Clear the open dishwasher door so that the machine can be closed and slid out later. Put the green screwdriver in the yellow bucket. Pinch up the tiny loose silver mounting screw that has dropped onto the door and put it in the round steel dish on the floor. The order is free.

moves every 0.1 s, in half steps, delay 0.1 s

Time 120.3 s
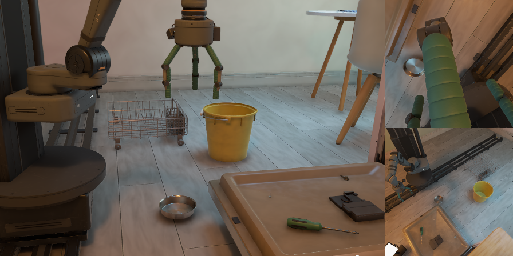C518 R501560511501600500492500400128e448479536

hold
B501497501
B503490505
B506480510
B509470514
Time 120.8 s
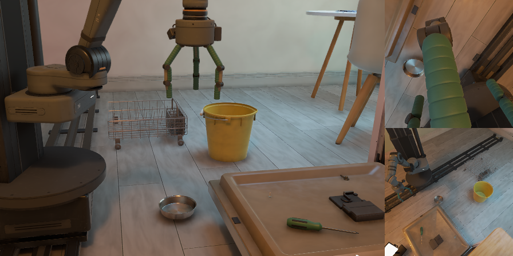C518 R502560509501600499493499400128e450479533

B511460518
B512452522
B513445525
B514441528
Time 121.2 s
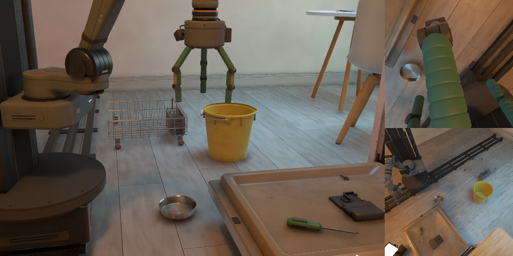C518 R509560497501600499500499400128e455479518

B514437530
B512434530
B510434530
B509436529
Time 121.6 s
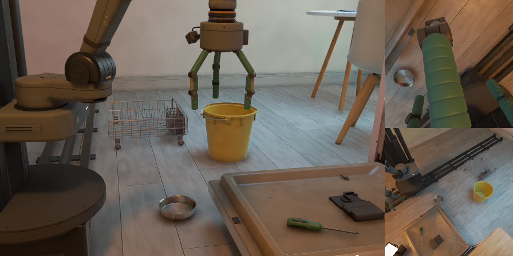C518 R519560481501600500509499400128e463479497

B508439528
B506444526
B503450523
B502458519
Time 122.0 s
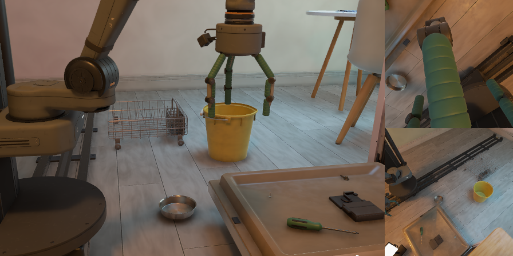C518 R526560467501600500517500401128e469479479

B501467515
B500477510
B501488506
hold
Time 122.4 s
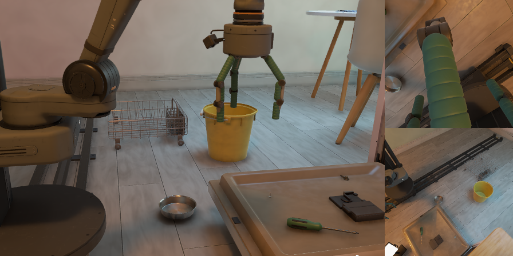C518 R529560461501600500520500402128e472479471

hold
hold
hold
hold
R506506513500500500460
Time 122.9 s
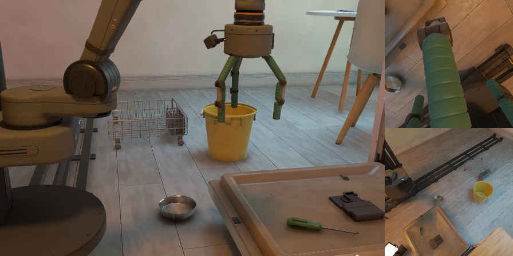C518 R529560462501600500520500402128e471479472

R511512528500502498460
R520520548500502498460
R524524561502504498460
R532532576503504496460
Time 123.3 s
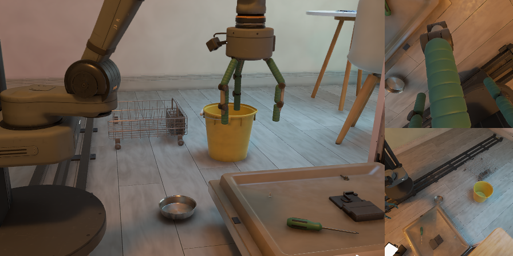C518 R532563469502600500519500402112e475480476

R536536585501504496460
R537538592501504496460
R539538592503506494460
R539538592503506494460
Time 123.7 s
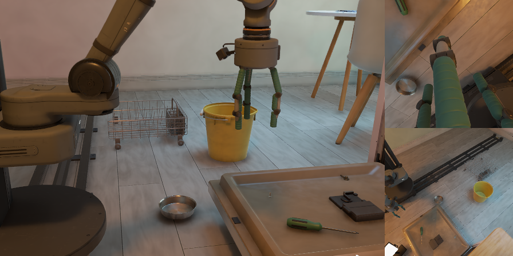C518 R540571488504600501515501401076e482484486

R539540594503504494460
R539540594503504494466
R539538592503506494500
R539538592503506494500
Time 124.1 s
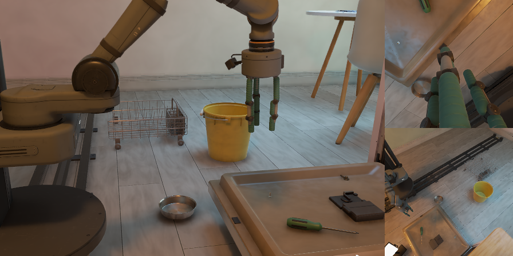C518 R548579508507600503511502401040e489491498

R539538592503504494500
R539538592503504494500
R539538590503506494500
R538536588503506494500
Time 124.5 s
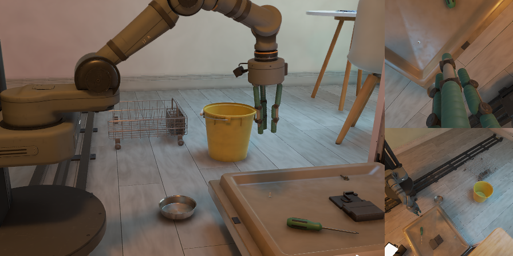C518 R557588528509599504507503400028e497502510

R537534581503504494500
R533530571
R529526558503502496500
R522520546503504496500
